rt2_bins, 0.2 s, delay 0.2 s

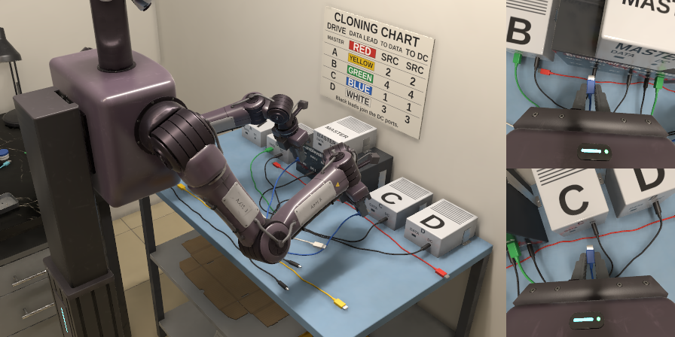R 618 -224 73, 42 -10 -90, -24 -97 0, 15. L 636 62 111, 42 4 -91, 10 -99 0, 15. Base. Camera -398 -1091 995, 51 69 -52, 80 -60 -1

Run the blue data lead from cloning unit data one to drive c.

0 136 131 115 128 127 141 255 130 128 122 127 127 123 255 128 128 128
